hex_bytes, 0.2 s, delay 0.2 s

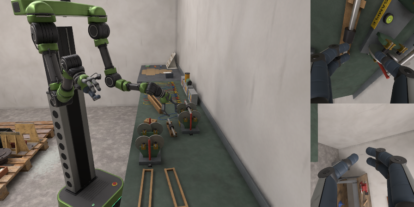R -254 263 857, 64 17 -75, -6 -96 -27, 15, tips 0 -16 146, 12 16 147, -12 15 147. L 108 605 1438, 37 92 -12, 88 -31 36, 50, tips 0 34 145, 12 -33 146, -12 -32 147. Base. Camera 1600, -1 35 94, 100 2 0

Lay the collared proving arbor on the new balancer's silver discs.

7408FC8227987CB745E0C8008008008008008008008008007E87D284280184785D9AD800800800800800800800800800800800800
